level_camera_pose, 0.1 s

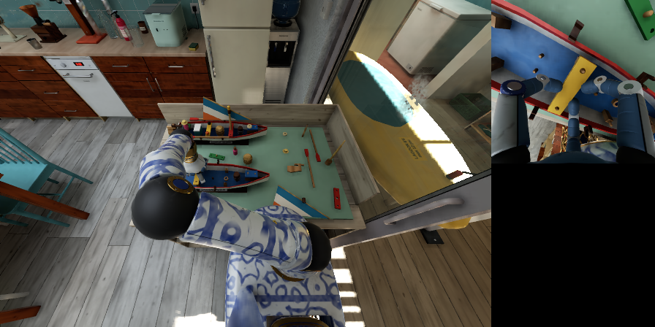R -210 658 367, 0 100 4, 100 0 0, 28, tips 0 -26 133, 19 11 132, -16 10 132. Base. Head 0 57. Camera 1594, 0 84 55, 100 0 0
R448664342500600504600500500028t500500500i500500500m500500500 B500500500 E500500

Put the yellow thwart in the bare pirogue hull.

R448666342500600504600500500013t500503499i500498500m501496499
